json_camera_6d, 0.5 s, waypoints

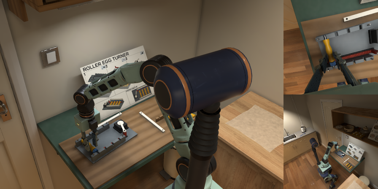R -232 227 1318, -1 81 59, 72 -40 56, 29. Camera 1030, 1 -81 -59
{"arm": {"position": [-0.232, 0.227, 1.318], "rotation": [-0.691, -0.431, 0.580, 0.723, -0.404, 0.560], "gripper": 0.029}}

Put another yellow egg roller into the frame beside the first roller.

{"arm": {"position": [-0.181, 0.177, 1.318], "rotation": [-0.340, -0.560, 0.756, 0.940, -0.193, 0.281], "gripper": 0.037}}
